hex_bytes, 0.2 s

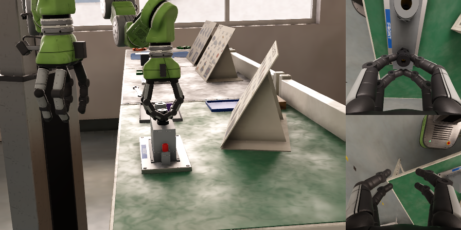R -218 205 873, 0 100 1, 27 -1 96, 52, tips 18 -34 147, 18 34 146, -18 34 147, -18 -33 146. L -32 286 1130, 1 100 -7, 99 0 11, 22, tips 19 19 146, 18 -19 147, -18 -6 141, -18 6 141. Base. Camera 412, -1 24 97, 100 3 0

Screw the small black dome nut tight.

80080080080080080096D8008008008008008008008008008008008008127A8801856806D3EF07800800800800800800800800800800800800800800800
